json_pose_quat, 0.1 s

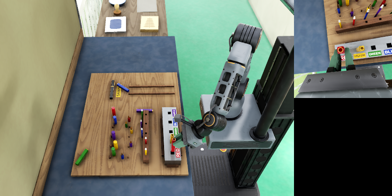R 349 292 130, 68 -1 -73, -1 -100 0, 14. Base. Camera 470 936 1088, 0 -68 -73, -100 1 -1
{"arm": {"position": [0.349, 0.292, 0.130], "rotation": [0.001, 0.931, -0.006, 0.366], "gripper": 0.014}, "base": [0.000, 0.000, 0.000]}

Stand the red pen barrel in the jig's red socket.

{"arm": {"position": [0.350, 0.292, 0.125], "rotation": [0.000, 0.930, -0.005, 0.367], "gripper": 0.010}}
